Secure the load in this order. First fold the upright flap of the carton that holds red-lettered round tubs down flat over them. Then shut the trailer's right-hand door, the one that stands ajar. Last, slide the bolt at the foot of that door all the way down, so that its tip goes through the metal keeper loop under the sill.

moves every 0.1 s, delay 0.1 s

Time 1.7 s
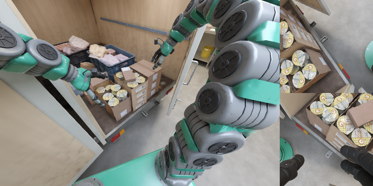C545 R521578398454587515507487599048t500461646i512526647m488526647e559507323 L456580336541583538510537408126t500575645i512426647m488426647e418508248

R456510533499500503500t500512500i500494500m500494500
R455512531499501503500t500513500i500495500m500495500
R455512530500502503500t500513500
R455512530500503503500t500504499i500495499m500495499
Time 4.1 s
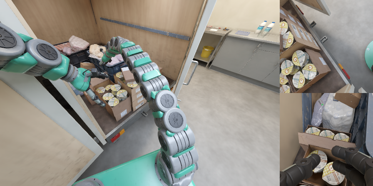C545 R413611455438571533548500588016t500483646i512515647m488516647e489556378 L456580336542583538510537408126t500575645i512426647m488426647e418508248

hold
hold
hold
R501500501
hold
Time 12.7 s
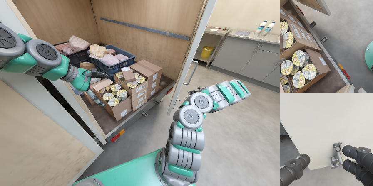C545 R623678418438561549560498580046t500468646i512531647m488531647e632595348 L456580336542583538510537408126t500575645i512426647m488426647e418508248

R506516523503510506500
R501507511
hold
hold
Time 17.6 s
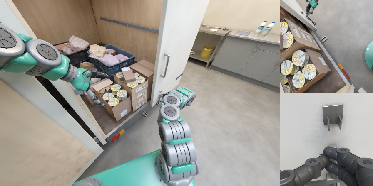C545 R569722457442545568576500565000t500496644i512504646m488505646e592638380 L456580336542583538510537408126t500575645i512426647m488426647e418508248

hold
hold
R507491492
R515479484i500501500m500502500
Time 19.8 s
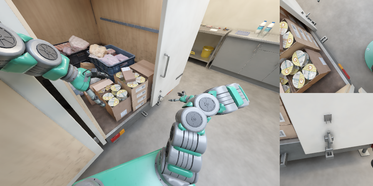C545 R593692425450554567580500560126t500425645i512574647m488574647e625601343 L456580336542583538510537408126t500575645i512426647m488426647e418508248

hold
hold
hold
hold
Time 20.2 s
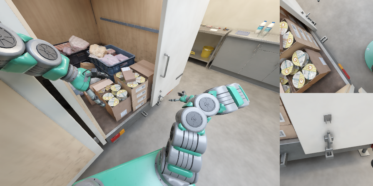C545 R593692425450554567580500560126t500425645i512574647m488574647e625601343 L456580336542583538510537408126t500575645i512426647m488426647e418508248

hold
hold
hold
hold
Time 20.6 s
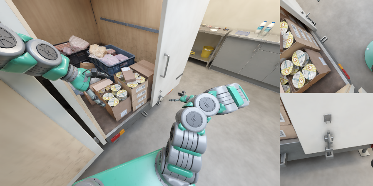C545 R593692425450554567580500560126t500425645i512574647m488574647e625601343 L456580336542583538510537408126t500575645i512426647m488426647e418508248

done
